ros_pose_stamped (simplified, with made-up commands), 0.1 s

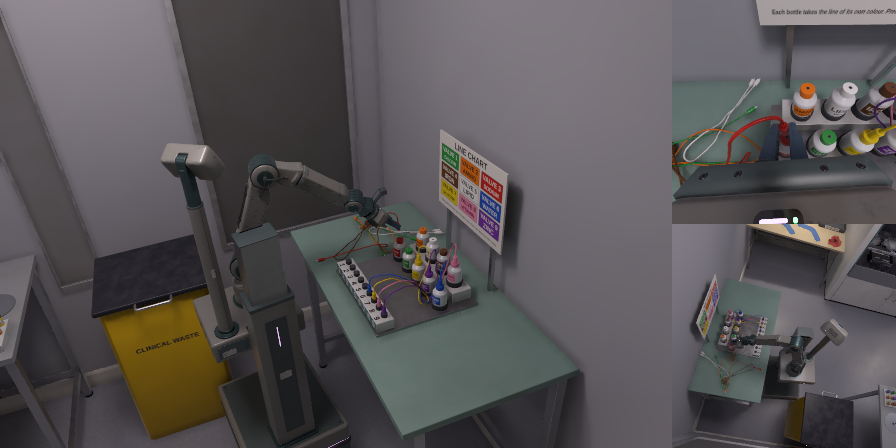R -73 -567 168, -9 -73 -68, -100 7 6, 12. Base. Camera -1606 340 1295, 78 -33 -53, -44 -89 -9
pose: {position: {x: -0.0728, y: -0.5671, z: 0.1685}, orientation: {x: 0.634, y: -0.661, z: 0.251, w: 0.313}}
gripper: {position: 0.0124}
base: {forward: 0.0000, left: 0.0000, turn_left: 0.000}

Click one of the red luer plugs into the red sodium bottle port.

pose: {position: {x: -0.0717, y: -0.5690, z: 0.1587}, orientation: {x: 0.619, y: -0.687, z: 0.257, w: 0.280}}
gripper: {position: 0.0004}
base: {forward: 0.0001, left: 0.0000, turn_left: 0.000}
